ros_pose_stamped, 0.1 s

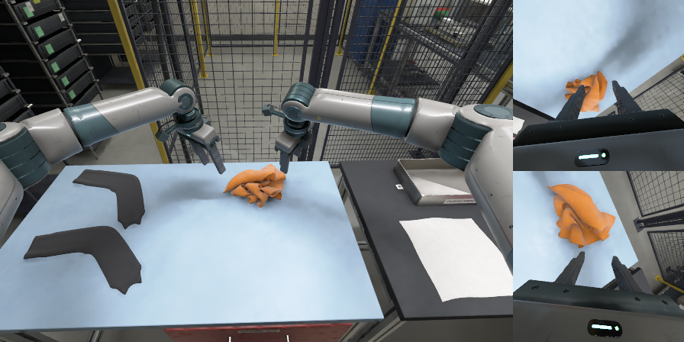R 740 -136 1016, 29 -5 -96, 73 -63 26, 66. L 739 115 1009, 11 -21 -97, 66 74 -8, 66. Base. Camera 141 -3 1544, 72 -3 -69, -4 -100 0
right_pose: {position: {x: 0.7400, y: -0.1356, z: 1.0157}, orientation: {x: 0.894, y: 0.422, z: 0.121, w: 0.085}}
right_gripper: {position: 0.0661}
left_pose: {position: {x: 0.7387, y: 0.1151, z: 1.0087}, orientation: {x: 0.349, y: 0.930, z: -0.078, w: 0.090}}
left_gripper: {position: 0.0661}
base: {forward: 0.0000, left: 0.0000, turn_left: 0.000}

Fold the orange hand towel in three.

right_pose: {position: {x: 0.7956, y: -0.1104, z: 0.9811}, orientation: {x: 0.958, y: 0.222, z: 0.170, w: 0.066}}
right_gripper: {position: 0.0601}
left_pose: {position: {x: 0.7471, y: 0.0974, z: 0.9793}, orientation: {x: 0.410, y: 0.901, z: -0.082, w: 0.115}}
left_gripper: {position: 0.0601}
base: {forward: 0.0001, left: 0.0000, turn_left: 0.000}
